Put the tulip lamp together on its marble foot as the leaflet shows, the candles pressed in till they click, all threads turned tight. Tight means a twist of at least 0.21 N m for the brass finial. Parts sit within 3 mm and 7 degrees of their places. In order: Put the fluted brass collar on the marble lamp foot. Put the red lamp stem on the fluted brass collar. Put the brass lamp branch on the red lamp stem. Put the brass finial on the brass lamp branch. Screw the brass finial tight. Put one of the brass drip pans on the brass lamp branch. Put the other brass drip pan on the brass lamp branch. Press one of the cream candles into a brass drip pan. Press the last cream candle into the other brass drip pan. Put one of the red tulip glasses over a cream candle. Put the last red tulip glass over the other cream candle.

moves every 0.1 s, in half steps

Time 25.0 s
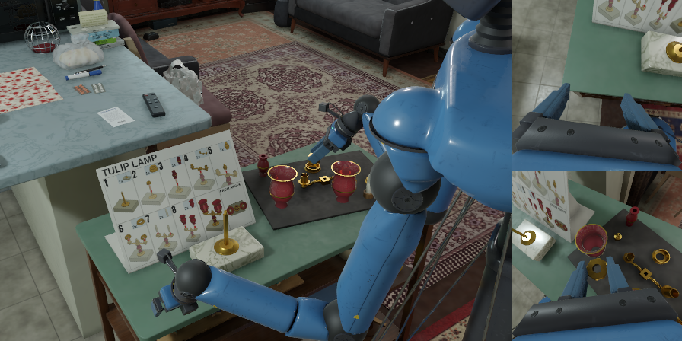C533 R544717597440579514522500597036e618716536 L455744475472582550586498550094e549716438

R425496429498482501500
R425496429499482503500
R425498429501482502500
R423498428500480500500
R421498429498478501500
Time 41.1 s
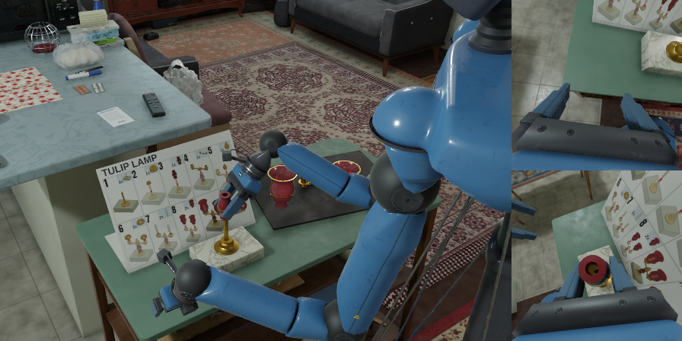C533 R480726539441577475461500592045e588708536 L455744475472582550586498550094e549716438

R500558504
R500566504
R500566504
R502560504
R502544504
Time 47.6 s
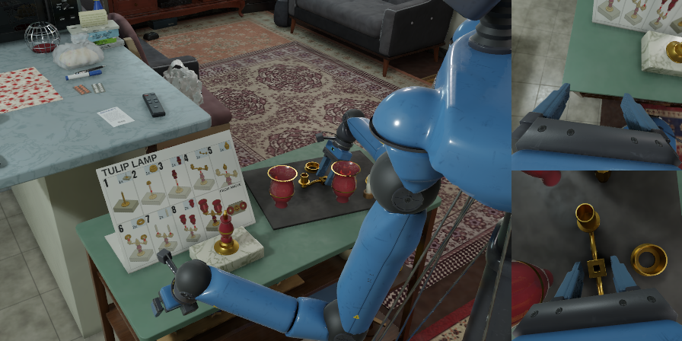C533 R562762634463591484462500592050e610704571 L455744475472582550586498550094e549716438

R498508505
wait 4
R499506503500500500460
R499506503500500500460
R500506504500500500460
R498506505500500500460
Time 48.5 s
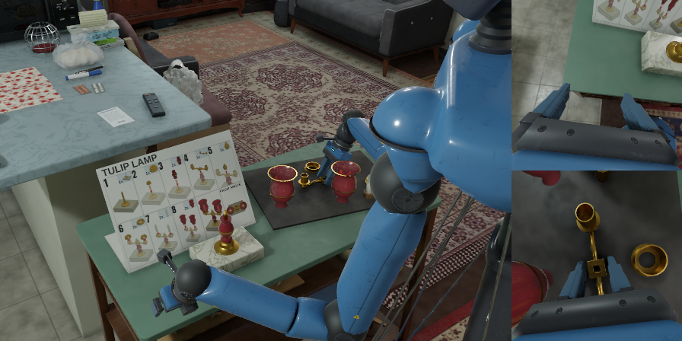C533 R562762634462591485462500592033e610704571 L455744475472582550586498550094e549716438

R498506505500500500467
hold
R497496503
R497478503
R487454506503498501500
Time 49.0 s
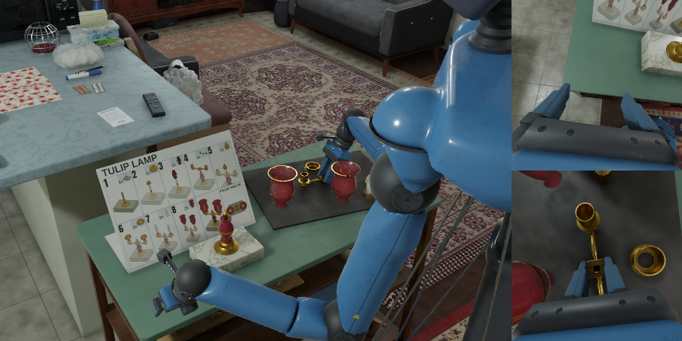C533 R561760634463591485462500592030e610704570 L455744475472582550586498550094e549716438

R472436506503496503500
R455426503507496506500
R444420497510496508500
R437420487509496509500
R434424476509494509500
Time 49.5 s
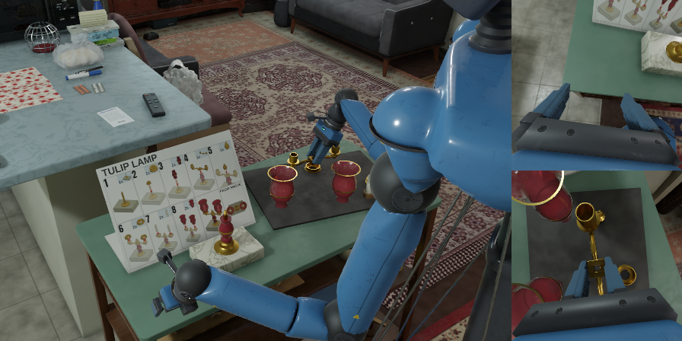C533 R549739633458590490459491591030e606704570 L455744475472582550586498550094e549716438

R430432464507494510500
R431442450505494511500
R432454439504494509500
R432466430504496509500
R433474423502496510500
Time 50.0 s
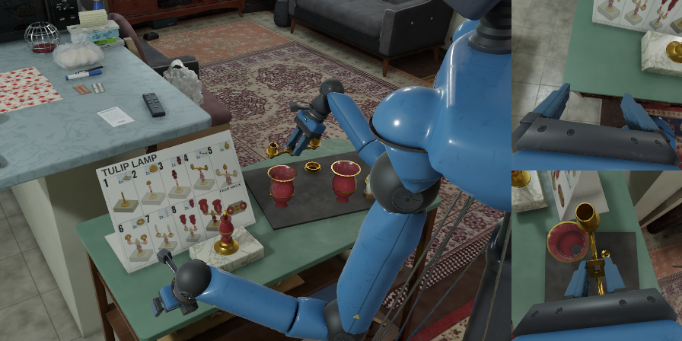C533 R530723618451587494456481588030e601706563 L455744475472582550586498550094e549716438

R438482418500494509500
R439488416500494509500
R441488415500496509500
R441488415500496509500
R441490415499496507500
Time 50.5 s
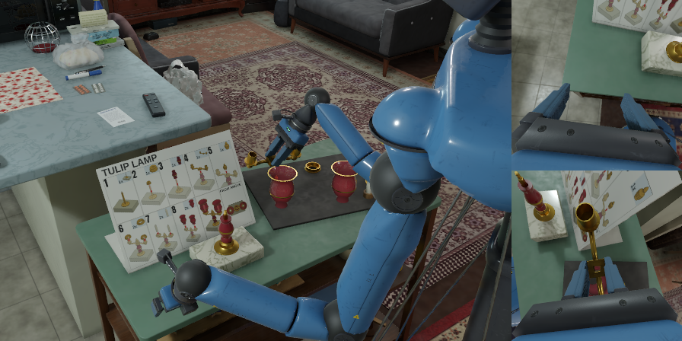C533 R513719594445583493454477586030e598709552 L455744475472582550586498550094e549716438

R441490415498496505500
R443492414496496502500
R444494413496496495500
R445494411495496494500
R447496410493496490500
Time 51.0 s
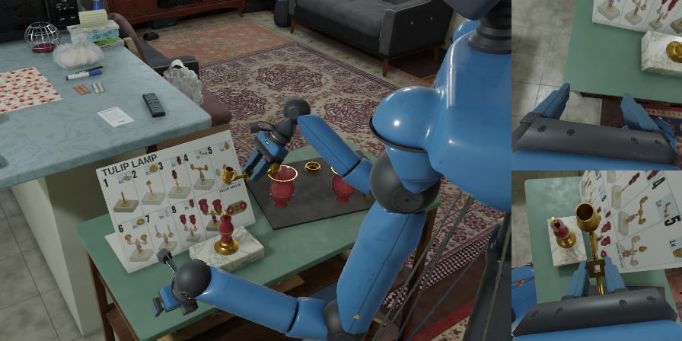C533 R497716569446583488451480585030e591708545 L455744475472582550586498550094e549716438

R450498411491496486500
R450498411492496482500
R453500412490496478500
R460506424490496478500
R471516443492496484500
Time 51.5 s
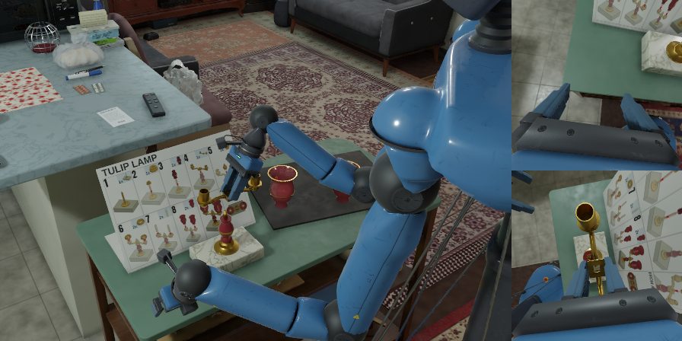C533 R484716545462590480446496584030e575701540 L455744475472582550586498550094e549716438

R485518467496498491500
R496512491
R499506503
hold
hold
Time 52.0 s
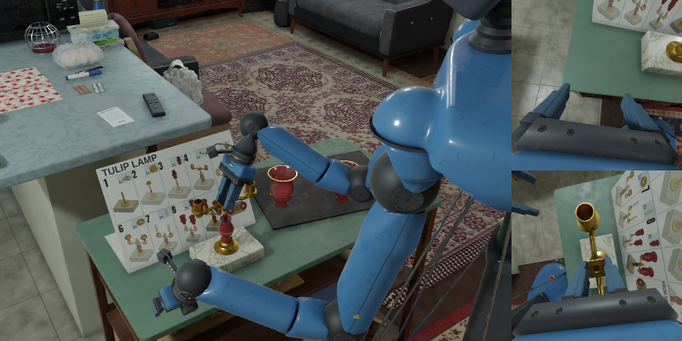C533 R481719540466591478445500583030e573700539 L455744475472582550586498550094e549716438

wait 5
R502500504
hold
hold
R501500502
hold
hold
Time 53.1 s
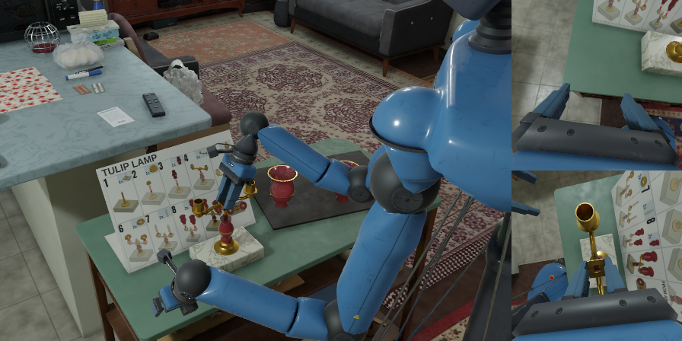C533 R482719540466591478445500583030e573700539 L455744475472582550586498550094e549716438

R501512502
R501524502
R500526504
R500522504
R502522504
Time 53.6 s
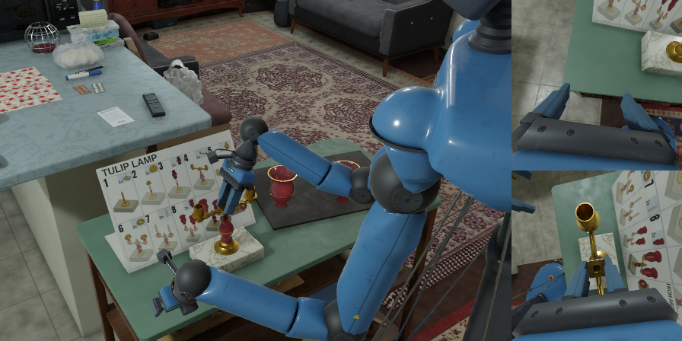C533 R482724540466591478445500583030e575701538 L455744475472582550586498550094e549716438

R501522502
R499522503
R502522504
R502512504
R502504504
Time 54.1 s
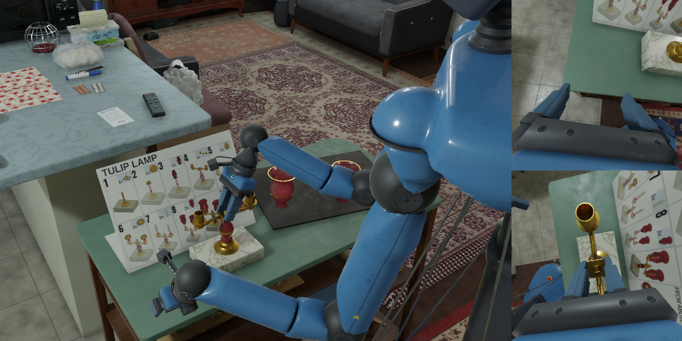C533 R482729540466591478445500583030e576702538 L455744475472582550586498550094e549716438

hold
hold
R502504504499500498515
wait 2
R502504504500500500500
hold
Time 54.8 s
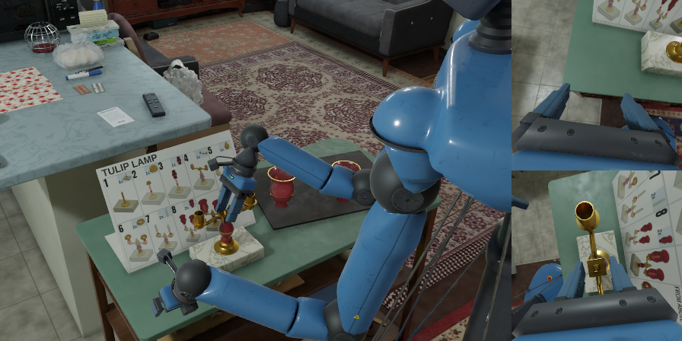C533 R482729540466591478445500583045e576702538 L455744475472582550586498550094e549716438

hold
R499492503
R499474503
R500456509501500502500
R504444518503496503500
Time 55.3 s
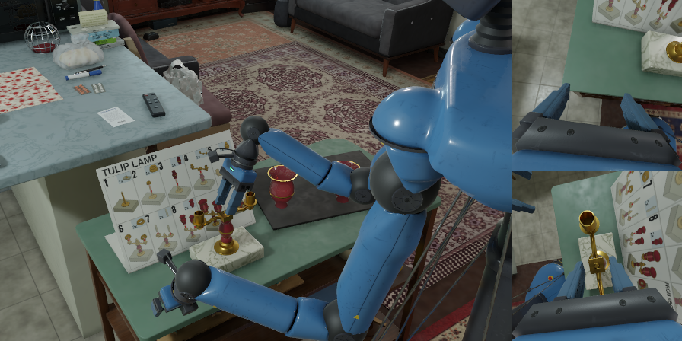C533 R482721541465591478445499583045e575701538 L455744475472582551586498550094e549716438

R511442537508492507500
R518446562512490512500
R523456584515488513500
R527472596516488510500
R530488598515490504500
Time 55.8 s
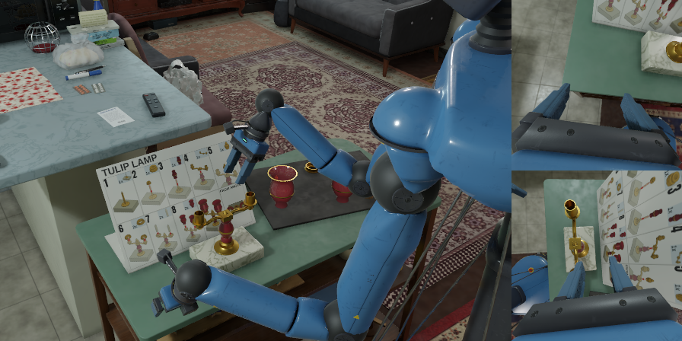C533 R488708560458590486437483576045e576700545 L455744475472582551586498550094e549716438

R530502598513492500500
R530510598514494498500
R531514600514496496500
R531514600514496496500
R532516602514496498500
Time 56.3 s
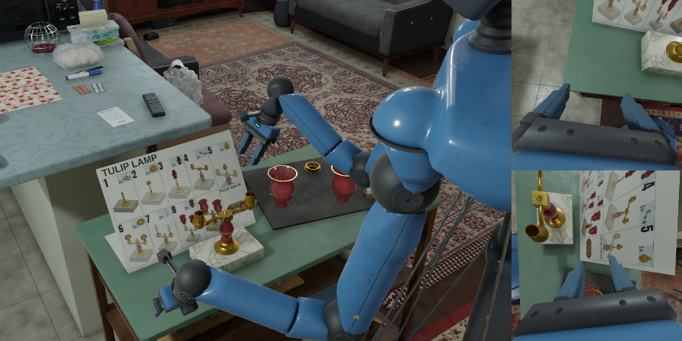C533 R497710587461592496433475570045e579699555 L455744475472582551586498550094e549716438

R531516600514494498500
R531514600514494496500
R533518599513496494500
R533528595512494492500
R535542590510490489500
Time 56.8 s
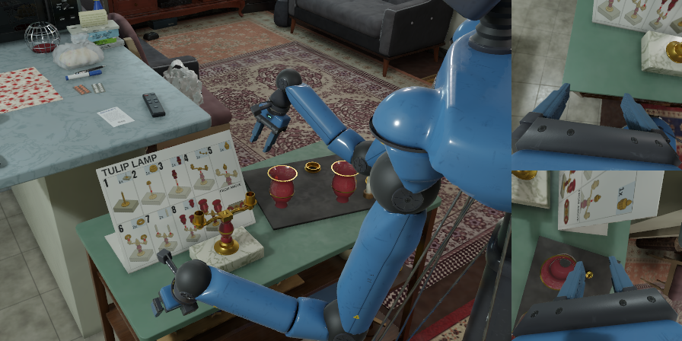C533 R507715613466594504427471562045e582696564 L455744475472582551586498550094e549716438

R537556580509490485500
R536572567507488481500
R532584551502486477500
R531594534500486471500
R528598518497486470500
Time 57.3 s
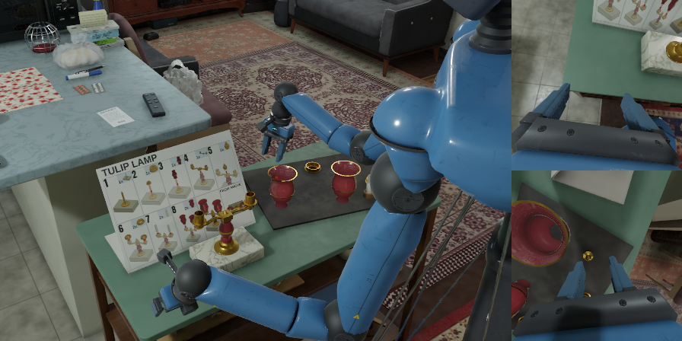C533 R517737627486599503415486551045e582692571 L455744475472582550586498550094e549716438

R524590509496488473500
R517574503497490479500
R510550502498494486500
R503526503
R499510503499498498500
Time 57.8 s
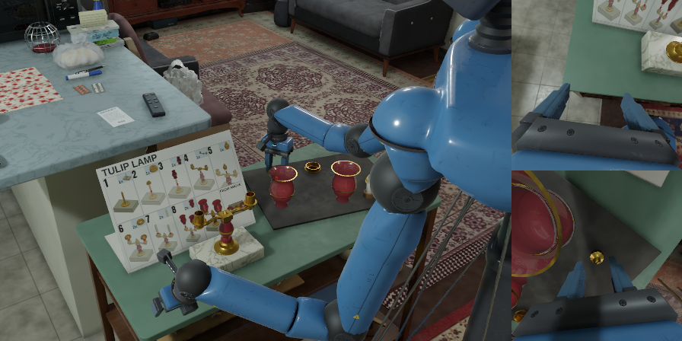C533 R521750627500600500411500546045e578688573 L455744475472582550586498550094e549716438

R499506503
R497504503500500500500
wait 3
R500506504
hold
R498508505
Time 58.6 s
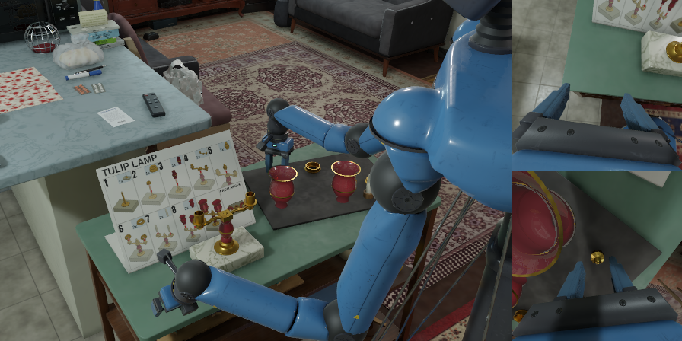C533 R521750627500600500411500545045e578688573 L455744475472582550586498550094e549716438

hold
hold
hold
R498520505500500500505
R499536507
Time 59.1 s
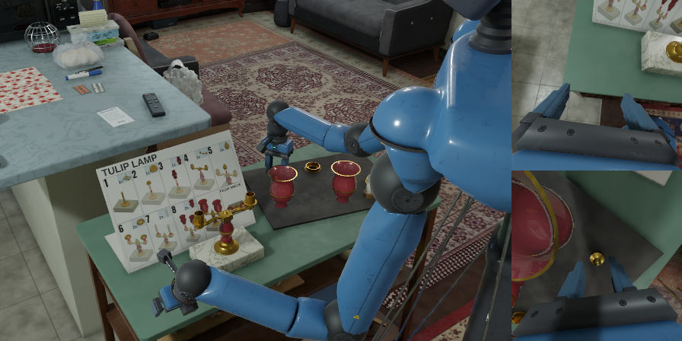C533 R521753628500600500411500545045e578687574 L455744475472582551586498550094e549716438

R499546507
R496548506
R498542505
R498532505
R496522506
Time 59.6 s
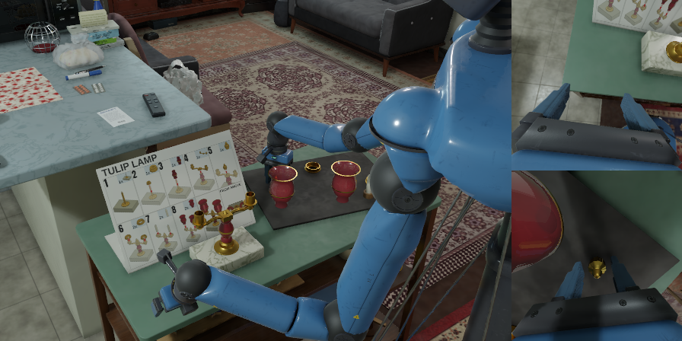C533 R521762628500600500411500545050e576685576 L455744475472582550586498550094e549716438

R495514504
hold
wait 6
R495506504
hold
hold
